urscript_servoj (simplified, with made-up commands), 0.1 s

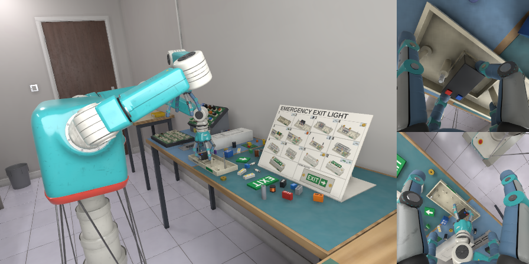R joints 109 36 -70 91 111 -97 -10, 417 -39 306, 0 0 -100, 0 100 0, 126, tips 0 -73 123, 72 0 123, 0 72 123, -72 0 123. L joints 99 23 -117 57 -55 61 31, 572 118 36, -1 0 -100, 98 -17 -1, 52, tips 0 32 122, 84 0 118, 0 -33 122, -76 0 121. Torso joints 378. Base. Camera -19 -1034 486, 43 87 -25, 88 -47 -11
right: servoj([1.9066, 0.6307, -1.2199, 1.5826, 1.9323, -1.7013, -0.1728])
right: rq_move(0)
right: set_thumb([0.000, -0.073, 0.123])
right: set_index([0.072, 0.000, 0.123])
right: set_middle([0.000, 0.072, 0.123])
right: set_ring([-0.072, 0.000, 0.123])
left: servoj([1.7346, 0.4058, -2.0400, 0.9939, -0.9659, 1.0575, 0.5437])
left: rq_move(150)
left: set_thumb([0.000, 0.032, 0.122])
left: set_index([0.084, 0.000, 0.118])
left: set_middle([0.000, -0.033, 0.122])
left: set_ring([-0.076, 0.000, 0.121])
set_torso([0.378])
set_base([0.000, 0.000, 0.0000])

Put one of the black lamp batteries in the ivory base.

left: servoj([1.7334, 0.4056, -2.0404, 0.9942, -0.9659, 1.0574, 0.5440])
left: rq_move(165)
left: set_thumb([0.000, 0.033, 0.122])
left: set_index([0.085, 0.000, 0.118])
left: set_middle([0.000, -0.034, 0.122])
left: set_ring([-0.076, 0.000, 0.122])
set_base([0.000, 0.000, -0.0002])
